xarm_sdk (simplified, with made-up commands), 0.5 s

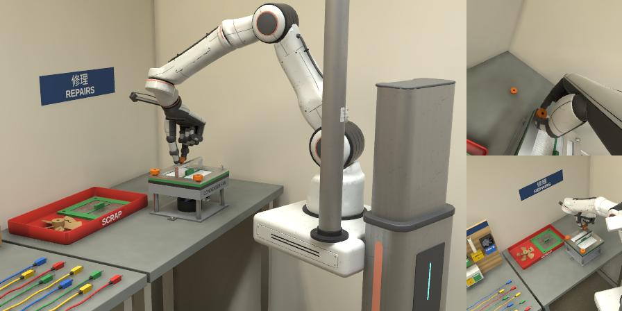R 655 84 152, 1 0 -100, 40 -92 0, 10, tips 21 44 176, 22 89 178, 9 63 89, -15 60 80, -31 59 72. Base. Camera -953 1188 605, 75 -62 -23, -64 -77 0
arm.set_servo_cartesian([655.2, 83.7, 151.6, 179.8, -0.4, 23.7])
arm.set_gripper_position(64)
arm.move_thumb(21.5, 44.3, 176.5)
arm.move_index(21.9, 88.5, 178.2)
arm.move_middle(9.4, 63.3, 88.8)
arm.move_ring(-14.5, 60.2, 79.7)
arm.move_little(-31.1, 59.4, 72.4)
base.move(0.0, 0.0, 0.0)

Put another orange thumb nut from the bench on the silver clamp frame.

arm.set_servo_cartesian([655.5, 84.3, 151.4, 179.8, -0.4, 23.7])
arm.set_gripper_position(132)
arm.move_thumb(21.1, 34.7, 176.5)
arm.move_index(21.8, 99.2, 177.7)
arm.move_middle(9.4, 62.3, 91.8)
arm.move_ring(-14.1, 57.7, 82.8)
arm.move_little(-31.1, 58.9, 75.4)
base.move(-0.2, 0.1, 0.0)
